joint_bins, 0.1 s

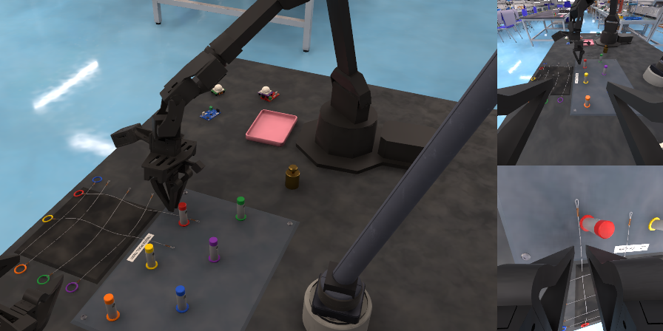R joints 45 17 109 15 45 36, 334 -142 24, 0 25 -97, 0 97 25, 14. L joints 17 4 120 79 70 56, 357 183 180, -9 -93 -35, -99 12 -6, 66. Camera -17 511 677, 23 -76 -61, -96 -30 0

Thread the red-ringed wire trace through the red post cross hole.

129 131 127 128 127 128 54 128 128 128 128 128 128 255
